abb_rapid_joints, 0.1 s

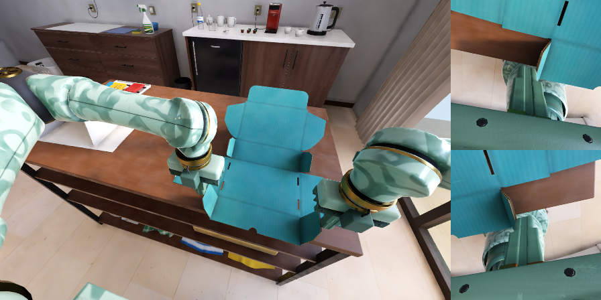R joints 120 43 -109 132 -114 91 -121, 392 -156 81, 0 0 -100, 0 -100 0, 0. L joints 108 42 -96 130 123 -104 121, 394 144 79, 0 1 -100, 0 -100 -1, 0. Torso joints 219. Base. Head 16 46. Camera 196 22 454, 67 19 -72, 28 -96 0
T_ROB_R: MoveAbsJ [119.8,42.7,-109.3,131.6,-113.7,91.1,-120.6], vmax, fine, tool0;
T_ROB_R: g_MoveTo 0.0;
T_ROB_L: MoveAbsJ [107.7,41.6,-96.4,130.0,122.5,-103.8,120.7], vmax, fine, tool0;
T_ROB_L: g_MoveTo 0.0;
Set_torso [219.4];
Set_base [0.0,0.0,0.0];
Set_head [16.0,45.8];

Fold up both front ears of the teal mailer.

T_ROB_R: MoveAbsJ [118.4,37.2,-107.1,129.5,-113.1,90.9,-117.0], vmax, fine, tool0;
T_ROB_L: MoveAbsJ [108.4,35.9,-96.5,127.8,123.0,-102.8,123.5], vmax, fine, tool0;
Set_base [0.0,-0.1,0.0];
